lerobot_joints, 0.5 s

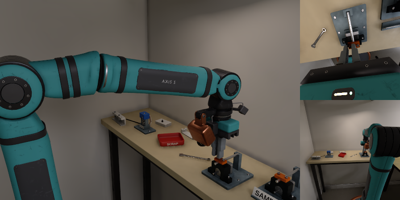R joints 59 -10 111 0 79 168, 315 -425 88, 0 0 -100, -73 -68 0, 11. Camera -504 -324 526, 94 13 -31, 13 -99 -1
{"j1.pos": 59.1, "j2.pos": -9.5, "j3.pos": 110.6, "j4.pos": -0.2, "j5.pos": 78.9, "j6.pos": 168.0, "grip.pos": 10}

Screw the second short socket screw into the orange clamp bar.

{"j1.pos": 59.1, "j2.pos": -9.4, "j3.pos": 110.6, "j4.pos": -0.2, "j5.pos": 78.8, "j6.pos": 120.6, "grip.pos": 10}
